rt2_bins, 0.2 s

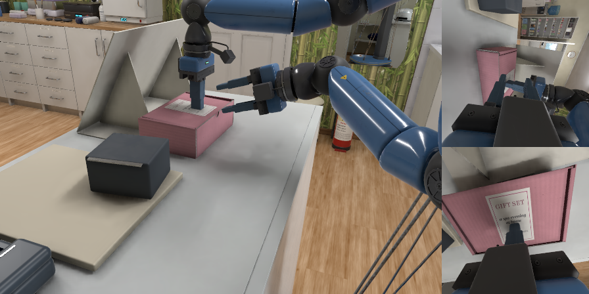R 615 117 86, 0 0 -100, 30 -95 0, 0. L 489 155 141, 88 34 -32, 35 0 94, 40. Base. Camera 19 720 381, 58 -68 -44, -75 -66 3

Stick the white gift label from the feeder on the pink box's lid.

0 126 127 134 128 128 128 255 128 128 128 128 128 128 146 128 128 128
